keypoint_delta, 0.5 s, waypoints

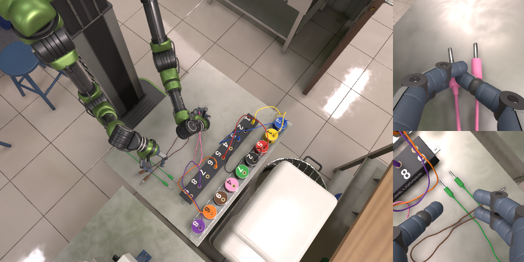R -166 1186 260, 17 91 -38, -96 7 -25, 36, tips 0 -27 145, 12 26 147, -12 26 146. L 31 1338 582, 0 63 78, 93 28 -23, 0, tips 0 5 142, 12 2 145, -12 -16 147. Base. Camera 1369, 1 94 33, 100 -1 0

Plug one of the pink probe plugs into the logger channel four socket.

R499500500505500502496500500t500500500i500500500m500500500 L528392487511557426508571416t500495498i500504498m500511496 B500500500
